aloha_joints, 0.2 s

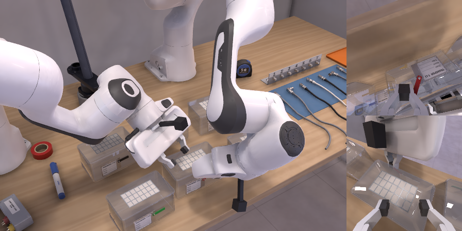R joints 147 -54 -111 141 -139 60 -61, 482 -27 95, 74 18 -65, 24 -97 0, 50. L joints 10 54 22 81 3 78 0, 576 28 55, -60 -8 -80, -34 -88 34, 0. Camera 1004 -494 775, -59 52 -62, 67 74 -2
[0.178, 0.948, 0.384, 1.409, 0.051, 1.366, 0.003, 0.00, 2.564, -0.935, -1.943, 2.459, -2.426, 1.053, -1.058, 0.62]

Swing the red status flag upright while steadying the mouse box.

[0.188, 0.943, 0.390, 1.401, 0.056, 1.377, 0.015, 0.00, 2.568, -0.940, -1.952, 2.457, -2.426, 1.053, -1.059, 0.63]
